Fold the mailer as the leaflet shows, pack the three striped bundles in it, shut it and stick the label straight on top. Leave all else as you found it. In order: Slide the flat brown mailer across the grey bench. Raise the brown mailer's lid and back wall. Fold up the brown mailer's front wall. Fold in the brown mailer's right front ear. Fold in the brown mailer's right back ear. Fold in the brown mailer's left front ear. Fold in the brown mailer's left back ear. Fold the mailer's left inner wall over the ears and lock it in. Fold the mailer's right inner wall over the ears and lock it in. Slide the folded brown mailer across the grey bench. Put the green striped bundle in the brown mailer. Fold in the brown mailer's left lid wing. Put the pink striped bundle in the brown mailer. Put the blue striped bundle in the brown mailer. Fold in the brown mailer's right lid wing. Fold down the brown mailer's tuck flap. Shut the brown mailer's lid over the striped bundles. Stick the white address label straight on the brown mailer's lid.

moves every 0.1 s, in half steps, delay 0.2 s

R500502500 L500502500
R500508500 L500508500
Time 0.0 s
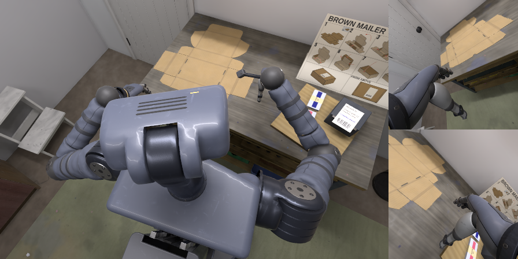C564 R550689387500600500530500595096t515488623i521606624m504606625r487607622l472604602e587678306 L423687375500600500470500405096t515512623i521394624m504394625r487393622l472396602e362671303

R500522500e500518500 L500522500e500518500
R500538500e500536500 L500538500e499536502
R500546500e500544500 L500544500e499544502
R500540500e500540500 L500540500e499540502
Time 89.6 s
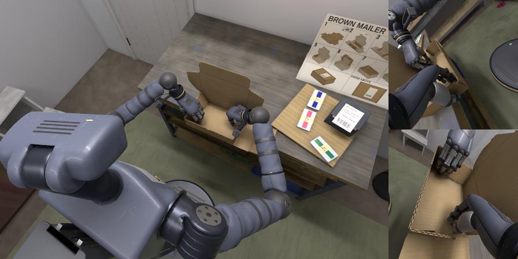C564 R521726365501600502434500575000t510541623i520544623m504553625r487551621l472552609e547692272 L470721374494600503417493556038t515470625i520422625m504413626r487410621l473418609e388700362

L501506506484498495500t505462480i500524494m500511498r500507500l500504501
L506504502485498494500t505464480i500522493m500510498r500507500
L507502500485498494500t505467482i500524493r500506500l500501500
L509502501484498495500t505467482i500525492r500506500
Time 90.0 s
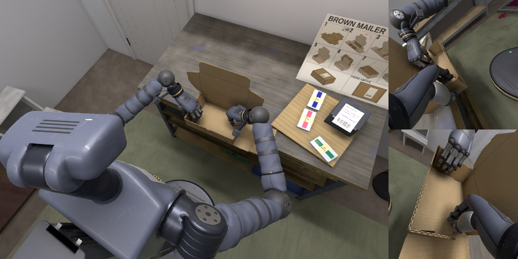C564 R521726365501600501434500575000t510541624i520544623m504553625r487551621l472552609e547692272 L468722375497600492416501554020t515461622i520427625m504426623r487417621l473422610e387701361

L509502501484498495500r500506499
L510502500484498495500r500506499
L510500500485498494500r500505499
L510500500483498493500t505470483i499521493r500505500
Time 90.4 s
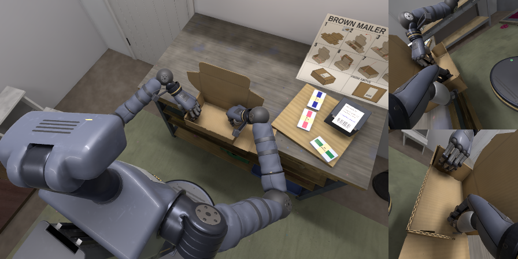C564 R521726365501600501434500575000t510541624i520544623m504553625r487551621l472552609e547692272 L468722375500598482415509552015t515459621i521430625m504429623r487425621l473422610e387701360

L511502498482498494500t505472484i499519493
L513502499484498495500t506473485r500503500
L514502498486498495500i500514494r500498501
Lt506475486r500496501
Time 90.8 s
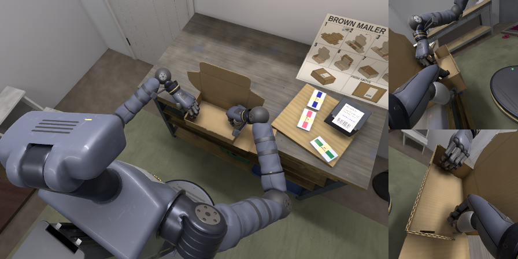C564 R521726365501600501434500575000t510540624i520544623m504553625r487551621l472552609e547692272 L467722376504596471414518548007t514455620i520437624m504430622r487431621l473422610e387702359

hold
Lr500499500
Lr500503499
L517500497493500502500t505482491i500510496m500498501
L518504499486500509500t504489496i500506498m500496502r500501500
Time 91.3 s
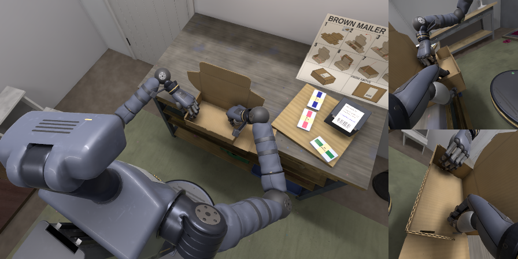C564 R521726365501600501434500575000t510541624i520544623m504553625r487551621l472552609e547692272 L467722376505594468414521547007t515455620i520437624m504430622r487427621l473422610e387702359

L518506499481500513500t504494498i500504498m500495501r500498501l499499500
L518506499479498515500t503495499i500502499m500496501
L516508499480498517500t503496499i500499500m500497501r500498500l500499500
L513512499480498517500t503495499i500497501m500497501l500499500
